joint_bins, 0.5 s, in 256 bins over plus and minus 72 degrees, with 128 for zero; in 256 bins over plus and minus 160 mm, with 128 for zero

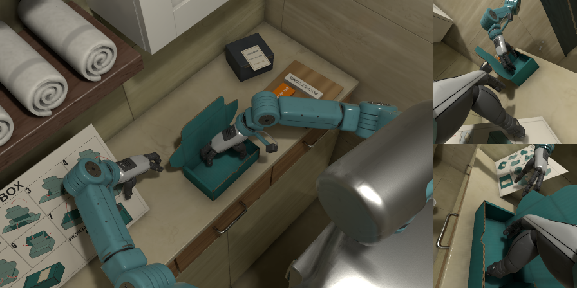R joints 44 27 -49 96 48 -67 -8, 503 -84 906, 4 -4 -100, 59 81 -1, 77, tips 15 1 124, 21 92 126, 4 93 125. L joints 64 19 -40 53 83 -82 -73, 583 138 967, 6 -10 -99, -1 99 -10, 95, tips 15 8 124, 21 -102 126, 4 -103 125. Torso joints 362. Base. Camera 30 366 2010, 40 -35 -84, -71 -71 -4

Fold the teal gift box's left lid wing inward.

124 125 126 116 127 139 121 202 128 128 128 128 128 128 128 128 128 115 134 127 162 122 134 148 250 128 128 128 128 128 128 128 129 128 128 128 128 128
